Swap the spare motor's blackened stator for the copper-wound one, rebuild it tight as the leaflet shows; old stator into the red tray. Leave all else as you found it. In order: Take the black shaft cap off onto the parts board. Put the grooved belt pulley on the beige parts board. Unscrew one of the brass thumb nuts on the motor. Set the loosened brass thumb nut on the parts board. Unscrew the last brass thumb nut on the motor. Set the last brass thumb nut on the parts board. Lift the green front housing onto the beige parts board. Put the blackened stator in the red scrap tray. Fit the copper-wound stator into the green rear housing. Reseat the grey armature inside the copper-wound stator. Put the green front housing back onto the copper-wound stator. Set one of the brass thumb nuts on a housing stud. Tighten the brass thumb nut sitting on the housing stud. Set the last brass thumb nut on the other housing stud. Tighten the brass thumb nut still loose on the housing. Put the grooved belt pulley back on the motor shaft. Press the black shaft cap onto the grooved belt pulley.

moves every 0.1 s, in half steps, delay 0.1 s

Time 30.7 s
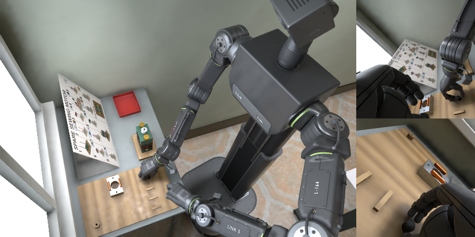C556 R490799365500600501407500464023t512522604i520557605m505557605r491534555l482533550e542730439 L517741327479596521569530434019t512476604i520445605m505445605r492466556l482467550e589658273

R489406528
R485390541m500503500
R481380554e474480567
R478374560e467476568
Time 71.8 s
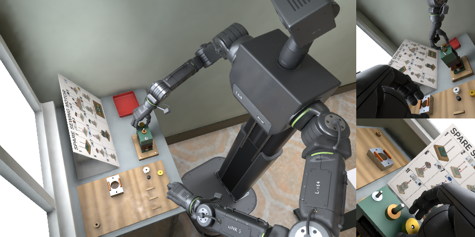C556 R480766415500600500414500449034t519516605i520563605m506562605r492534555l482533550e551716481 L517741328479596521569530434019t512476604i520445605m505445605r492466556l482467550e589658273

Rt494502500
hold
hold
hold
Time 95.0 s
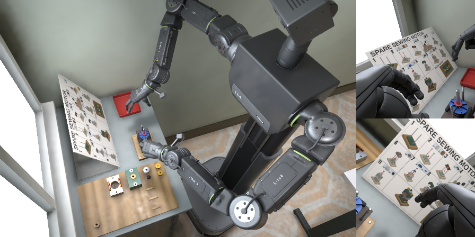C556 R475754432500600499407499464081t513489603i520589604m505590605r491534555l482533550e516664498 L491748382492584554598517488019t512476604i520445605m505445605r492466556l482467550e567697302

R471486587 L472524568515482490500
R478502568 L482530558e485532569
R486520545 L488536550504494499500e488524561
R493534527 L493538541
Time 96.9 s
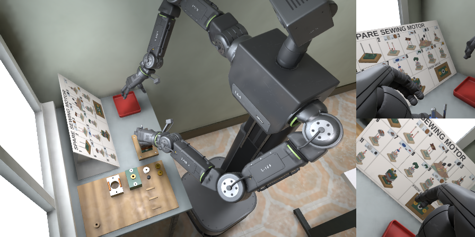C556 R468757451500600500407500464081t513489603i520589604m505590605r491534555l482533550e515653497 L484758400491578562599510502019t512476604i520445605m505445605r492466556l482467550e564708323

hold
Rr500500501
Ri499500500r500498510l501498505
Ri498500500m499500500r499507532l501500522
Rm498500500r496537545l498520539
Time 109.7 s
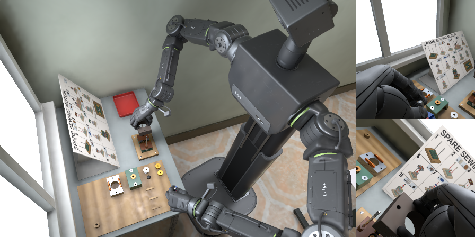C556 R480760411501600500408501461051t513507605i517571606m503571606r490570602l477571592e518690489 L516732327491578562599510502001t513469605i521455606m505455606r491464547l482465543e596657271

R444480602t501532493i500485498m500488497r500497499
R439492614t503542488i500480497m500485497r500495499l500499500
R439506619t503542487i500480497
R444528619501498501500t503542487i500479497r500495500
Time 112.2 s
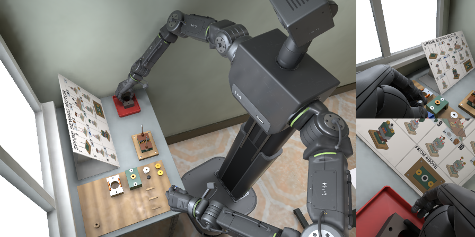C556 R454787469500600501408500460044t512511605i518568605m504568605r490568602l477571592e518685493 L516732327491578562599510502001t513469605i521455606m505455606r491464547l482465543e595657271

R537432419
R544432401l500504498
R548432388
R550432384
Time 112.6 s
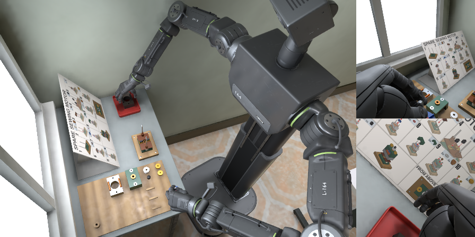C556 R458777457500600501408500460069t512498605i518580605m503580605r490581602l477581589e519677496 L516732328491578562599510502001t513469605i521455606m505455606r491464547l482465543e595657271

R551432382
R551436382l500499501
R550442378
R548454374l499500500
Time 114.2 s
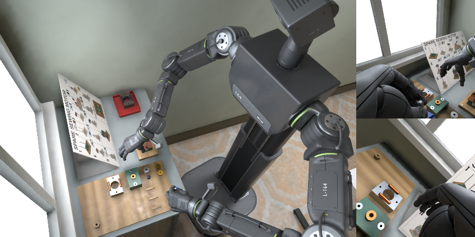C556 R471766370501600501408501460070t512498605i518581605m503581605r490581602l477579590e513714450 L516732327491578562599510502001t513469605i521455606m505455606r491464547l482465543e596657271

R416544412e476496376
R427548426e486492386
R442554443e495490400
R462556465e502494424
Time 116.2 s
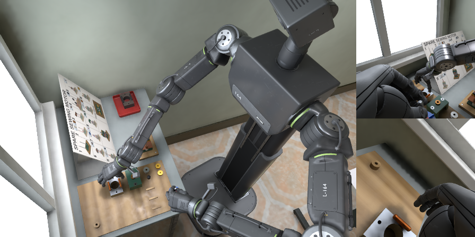C556 R453782352500600501408500460070t512498605i518581605m503581605r490581602l477579590e510714424 L516732327491578562599510502001t513469605i521455606m505455606r491464547l482465543e596657271

R503518503e501518496 L501518504e493516501
R501530501e500532497 L501530504e496530501
R501534501e499538499 L501534504e496536501
R501524501e497528497 L501524504e496526501
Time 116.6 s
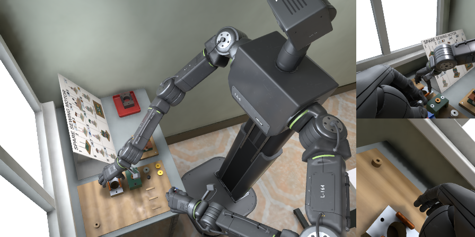C556 R453786353500600501408500460070t512498605i518581605m503581605r490581602l477579590e511716424 L516736327491578562599510502001t513469605i521455606m505455606r491464547l482465543e595659271

R501512501 Le493510501
L504502504
hold
hold
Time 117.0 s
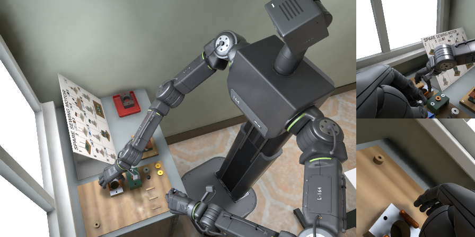C556 R453788352500600501408500460070t512498605i518581605m503581605r490581602l477579590e510719424 L516738327491578562599510502001t513469605i521455606m505455606r491464547l482465543e596663271

hold
hold
R501512504
R503524506497500500500
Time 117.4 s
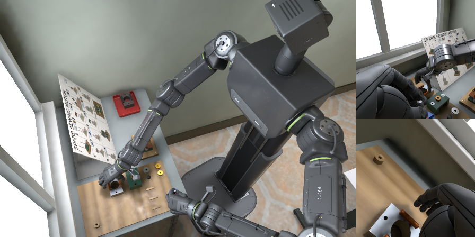C556 R453789352500600501408500460070t512498605i518581605m503581605r490581602l477579590e510719424 L516738327491578562599510502001t513469605i521455606m505455606r491464547l482465543e596663271

R503538506
R504544504
R503542503
R503534503t500503500i500497500m500497500r500497500l499496501
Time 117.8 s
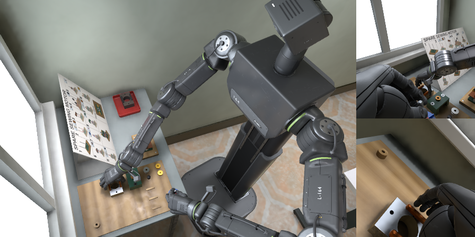C556 R453795353500600500408500460070t512498605i518581605m503581605r490581602l477579590e512720422 L516738327491578562599510502001t513469605i521455606m505455606r491464547l482465543e596663271

R501520501t500508500i500491500m500492500r500492500l499494502
R503510503t500512500i500488500m500488500r500488500
R501504501t500511500i500489500m500489500r500489500l500497500
Rt501508500i500496500m500498500r500495500l500499499
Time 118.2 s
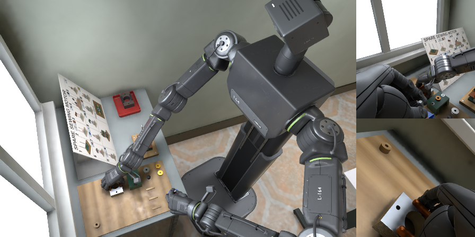C556 R453798353500600499408500460054t512506605i518572605m504572605r490572602l477571593e513720419 L516738327491578562599510502001t513469605i521455606m505455606r491464547l482465543e596662271

Rt502522497i500490499m500497499r500498500l499504499
Rt503537491i499483498m500494498r500496500 Lt502488496
Rt502539490i499482497m500492498l499504499
Rt502540488i499477496m500488498r500495499
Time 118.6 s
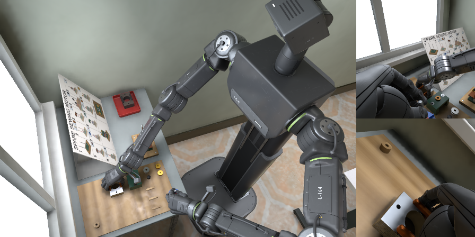C556 R453799353500600499408500460050t513508604i517571605m503571605r490570602l477572592e513720418 L517738327491578562599510502001t513469605i521455606m505455606r491464547l482465543e595663271

Ri500476496m500487498
hold
Rt502538489
Rt501535490i500478496m501488498
Rt500532493i500481498m501490499
Rt500528494i500483498m501491499r501496500
Rt499525495i500485499m500492499l500502499
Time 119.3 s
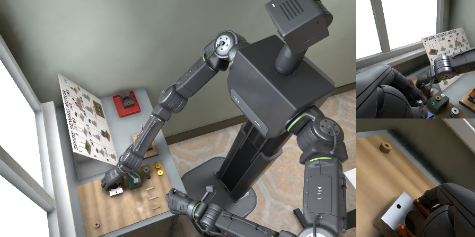C556 R453799353500600499408500460050t513509605i518571605m503571605r489570602l477572593e513720418 L517738327491578562599510502001t513469605i521455606m505455606r491464547l482465543e595662271

Rt499523496
Rr500497500
Rt500530494i500482498m500490499r500496500
R503494503t502538489i499478496m500488498r500495500l499502500 L501492504
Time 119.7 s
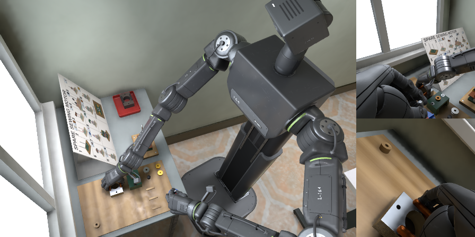C556 R453799353500600499408500460051t512508604i518571605m503571605r490571602l478572593e513720418 L517738327491578562599510502001t513469605i521455606m505455606r491464547l482465543e595662271

R503482503t502540489i499477496e500480494 L501480504e496482501
R503468503t503541487i499476495m500486497e500466494 L501466504e496468501
R501458501e500456492 L503460506e496462501
R501462501t502539489i500477496m501487498e499466493 L506470506e493470501
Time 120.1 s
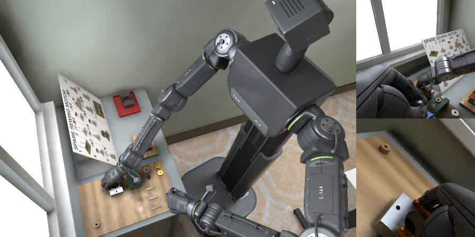C556 R453796353500600500408500460050t512508605i517571605m503571605r490571602l477573592e513716418 L516734327491578562599510502001t513469605i521455606m505455606r491464547l482465543e596659271

R503472503t501535491i500479497m501488498e496482496 Le492482503
Rt501531493i500482498m501490498r500496499
Rt500524496i500485499m500492499r500497500
Rt500519497i500488499m500493499r500498500l500501500
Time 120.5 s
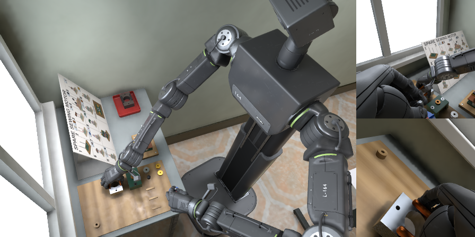C556 R453793353500600500408500460050t512508605i518571605m504571605r490571602l477573592e513714418 L516732327491578562599510502001t513469605i521455606m505455606r491464547l482465543e596657271

Rt500517498i500489499m500494499 L503496506
Rt500519498i500488499m500493499
R503488503t501529494i499483498m500490498r500496500
R503476503t503541488i499477496m500487497r500495499l500499500
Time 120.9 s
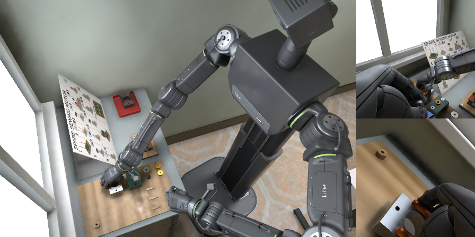C556 R453793353500600499408500460051t512507605i518570606m504571606r490571602l477574592e513714419 L516732327491578562599510502001t513469605i521455606m505455606r491464547l482465543e596657271

R503460503t504542487
R507438504i499477495r500495499
R513424513i499476495l500499500
R530420524t503540488
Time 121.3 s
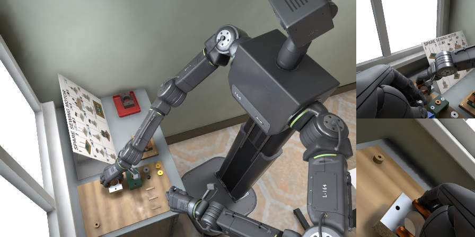C556 R454787353500600499408500460050t512508605i517571605m503571605r489570602l477573592e512715422 L516732327491578562599510502001t513469605i521455606m505455606r491464547l482465543e596657271

R547422541t502535491i500480497m501489498
R564422555500502500500t500528494i500483498m501491498r501496500e501504596
R576422566t500522497i501487499m501493499r501497500e505500603
R584422571t499517498i500489499m500494499r500498500e508494603
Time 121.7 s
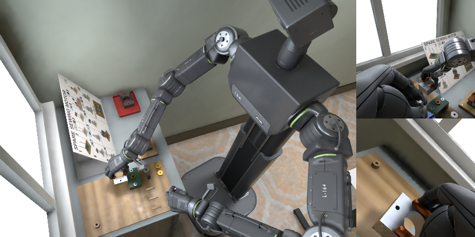C556 R461775359500600499408499461050t512508605i517571605m504571605r490570602l477572592e512716436 L516732327491578562599510502001t513469605i521455606m505455606r491464547l482465543e596657271

R587422577t499515498i500491499l500501500e511490600
R587424580t500520497i500489499e511484597
R580430587t502532493i500483497m500491498r500497500l500499500e512476599
R567442597t503542488i499477496m500488497r501495500l500499500e514466603
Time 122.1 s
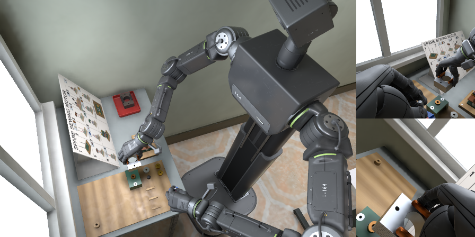C556 R476762373499600499408499461051t512507604i518570605m503570605r489570602l477573592e515714457 L516732327491578562599510502001t513469605i521455606m505455606r491464547l482465543e596657271

R552458610t503542487m500487497e514452609
R534478620l500499500e512440613
R518494624503500500500e511430609
R507502616t503540488e511428595
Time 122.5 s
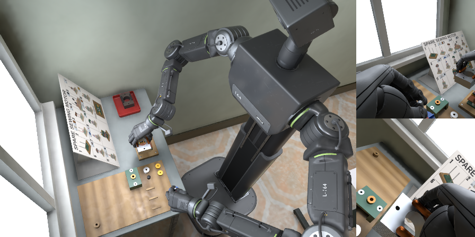C556 R483757389500600499408499461050t512508605i517571605m503570605r490570602l477571592e517708471 L516732327491578562599510502001t513469605i521455606m505455606r491464547l482465543e596657271

R501504599t502535491i500480497m501489498e508430578
R501502576t502528494i500483498m501491498r500496500e505442555
R502502555t501522497i500487499m500493499r500498500e502454538
R502498533t500518498i500489499m500494499l500501500
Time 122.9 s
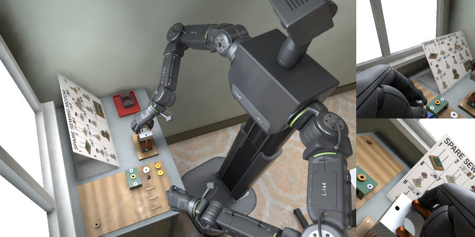C556 R483759405500600500408500461050t512508605i518571605m504571605r490570602l477571592e519697485 L516732327491578562599510502001t513469605i521455606m505455606r491464547l482465543e596657271

Rt500516498i500490499
Rt501520498i500489499
Rt502531494i499484498m500491498r500497499
Rt503541488i499477496m500488497r500495499l500499500
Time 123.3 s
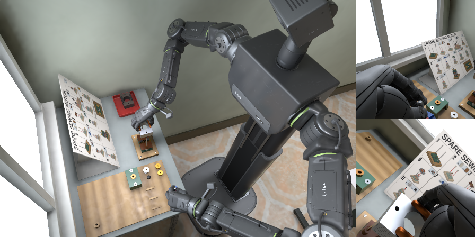C556 R483759407500600500408500461051t512507605i518570605m503571605r490571603l477572592e519693488 L516732327491578562599510502001t513469605i521455606m505455606r491464547l482465543e596657271

Rt503542487m500487497
Ri499476495r500495500
R504494499
R506494497t503540488l500499500
Rt502535491i500480497m501489498
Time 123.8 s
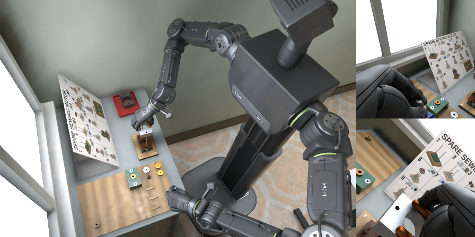C556 R483759407500600500408500461050t512508605i517571605m503570605r489570602l477571592e519693488 L516732327491578562599510502001t513469605i521455606m505455606r491464547l482465543e596657271

Rt501528494i500484498m501491498r500497500l499500500
Rt500521497i500487499m501493499
Rt500517498i500490499m500494499r500498500l500501500
Rt500515498i500491499m500495499
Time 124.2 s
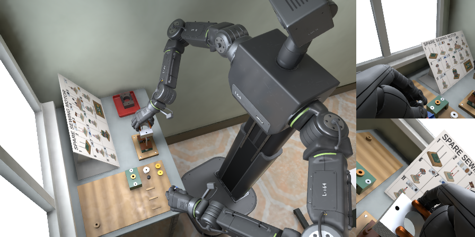C556 R483759407500600500408500461051t512507605i517571605m504571605r489570602l477571592e519694488 L516732327491578562599510502001t513469605i521455606m505455606r491464547l482465543e596657271

Rt500521497i500488499m500493499
R504498501497500500500t502533492i500482497m500490498r501496499
R503502503494498500500t503542488i500477496m500487498r501495499l500499500
R500508503493498499500t503542487m500487497
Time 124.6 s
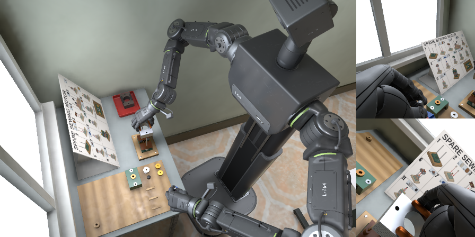C556 R483760407500600499408499461050t512508604i518570605m503570605r490570602l477571592e519693488 L516732327491578562599510502001t513469605i521455606m505455606r491464547l482465543e596657271

R500510503i499476495
R501512501496498499500r500495500
R503514500t502539489i499478496m501488497
R503510500t502533492i500481497m501489498r500496500
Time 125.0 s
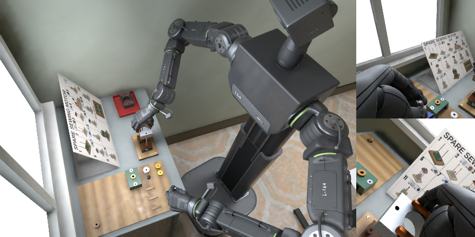C556 R483762407501600496408499460050t512508605i517571605m503570605r490570602l477571592e520694489 L516732327491578562599510502001t513469605i521455606m505455606r491464547l482465543e596657271

Rt501527495i500485498m501491498r500497500
R504498501t500520497i500488499m500493499r500498500
Rt500516498i500490499m500494499l500501500
Rt499515498i500491499m500495499r500499500
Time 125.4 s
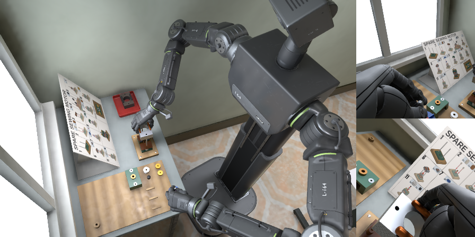C556 R483764407501600496409499460051t512507605i518571605m503571606r489570602l477571592e520694488 L516732327491578562599510502001t513469605i521455606m505455606r491464547l482465543e596657271

Rt500521497i500488499m500493499r500498500
R503498500t501533493i499481498m501490498r500496499
R503508500t503542488i499476496m501487497r500495499l500499500
R503522500
R503538500t503541487m500486497r501494500
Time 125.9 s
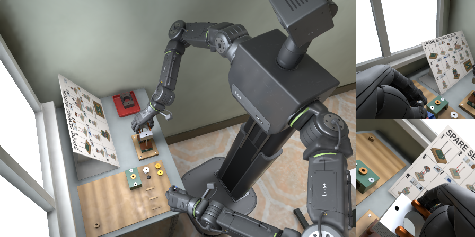C556 R483765407501600496408499460050t512508605i517571605m504571605r489570602l477571592e521695488 L516732327491578562599510502001t513469605i521455606m505455606r491464547l482465543e596657271

R504550501i500476495l500499500
R504556501
R504554501t502537490i500478497m500488498r500495500
R503548500t501532493i500481498m500489498r500496500
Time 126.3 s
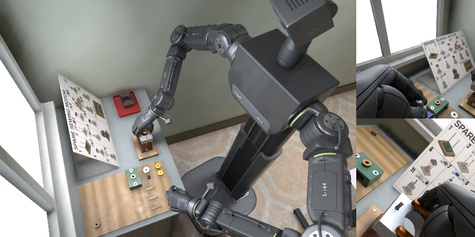C556 R483774407501600496409499460050t512508605i518571605m503571605r490570602l477570592e523699486 L516732327491578562599510502001t513469605i521455606m505455606r491464547l482465543e596657271

R503540500t500525495i500485498m500491498r500497500
R503530500t500520497i500488499m501493499r500498500
R504520501t500517498i499489499l499500500
R504510501t500520498i499488499
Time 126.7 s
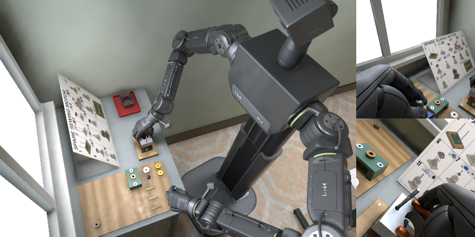C556 R483781407501600496409499460051t512508605i518571606m504571606r490571603l477570592e525704483 L516732327491578562599510502001t513469605i521455606m505455606r491464547l482465543e596657271

Rt501530494i499483498m500490498r500497499
Rt502540488i500477496m500487497r500495499l500499500
Rt503541487i500476495
Rm500486497r501494500l500498500
Rt502539488m500487497
R503502500t500520497i500489499m500494499r500497500l500499500
Rt500499500i500501500m501500500r499500500l500501500
Rm500501500r500501500
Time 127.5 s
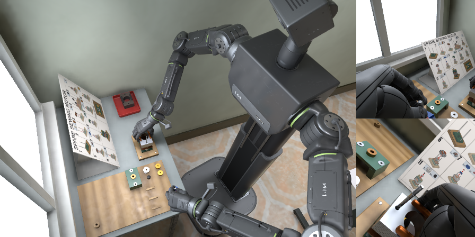C556 R483783407501600496409499460051t512508604i518571605m503571606r490571602l477570592e526705483 L516732327491578562599510502001t513469605i521455606m505455606r491464547l482465543e596657271

Rt500499500i500502500m500502500r500502500l500502500
Rt500499500i500502500m500502500r500503500
Rt500497500i500503500m500503500r500504500l500503500
Rt500493500i500507500m500507500r500506500l500505499
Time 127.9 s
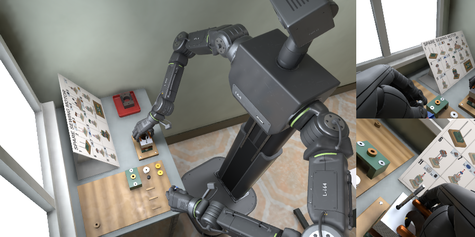C556 R483783407501600496409499460055t512506604i518574605m503573606r489573602l477572592e526705483 L516732327491578562599510502001t513469605i521455606m505455606r491464547l482465543e596657271

Rt500494500i500505500m500505500
Rt500497500i500502500m500502500l501503499
Ri500499500
Rl500502500
hold
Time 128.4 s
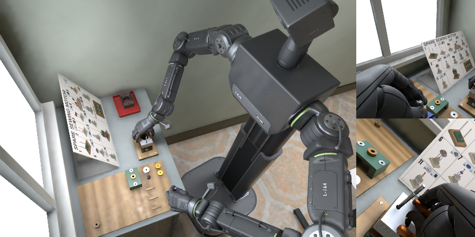C556 R483783407501600496409499460066t512500604i518579605m503578606r489579602l477578591e526705483 L516732327491578562599510502001t513469605i521455606m505455606r491464547l482465543e596657271

Rl500501500
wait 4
R501498501
hold
hold
R501496501
R501484501
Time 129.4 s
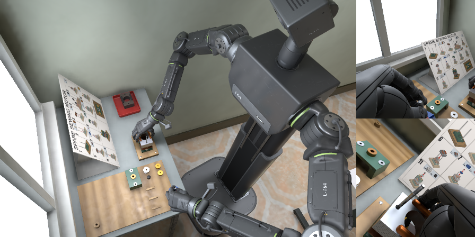C556 R483783407501600496409499460066t512500604i518578605m503578606r489579602l477579590e526705483 L516732327491578562599510502001t513469605i521455606m505455606r491464547l482465543e596657271

R501466501e486480509
R501440501e480466517
R501420501e475456523
R501408501e475450526
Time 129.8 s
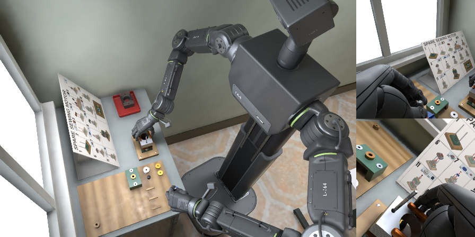C556 R483778407501600496408499460066t512500604i518578605m503578606r489579602l477579590e524702484 L516732327491578562599510502001t513469605i521455606m505455606r491464547l482465543e596657271

R500406506t500497500i500503500m500504500r500503500l499503499e475446526 L503498506
R497422520t500492500i500508500m500509500r500509500l499507497e479442527 L497498517
R493442538500502500500t501490499i500510499m500511500r500511500l499508496e483434531 L493498527
R485466564501502501500 L486498540
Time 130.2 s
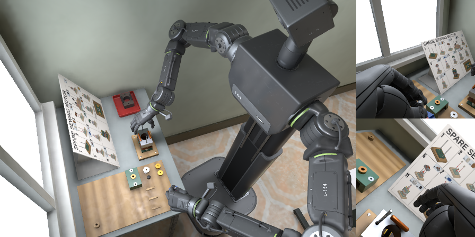C556 R482763409500600496408499460077t512495604i518585605m503584606r489584603l476583588e520691490 L516732329491578562599510502001t513469605i521455606m505455606r491464547l482465543e598662271

R478480588503504500500 L481496551
R470486608 L472498568
R464482619503504500500 L464496582
R460474623504504501500 L457496598
